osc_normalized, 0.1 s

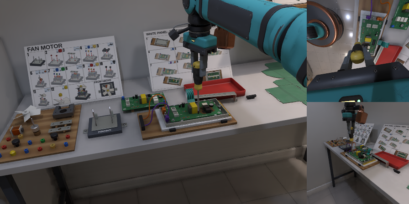R 556 183 239, 1 0 -100, 84 54 1, 31. Camera -210 266 566, 86 9 -50, 5 -100 -8

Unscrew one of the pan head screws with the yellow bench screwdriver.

[0.021, 0.096, -0.002, 0.001, -0.004, -0.290, 0.99]
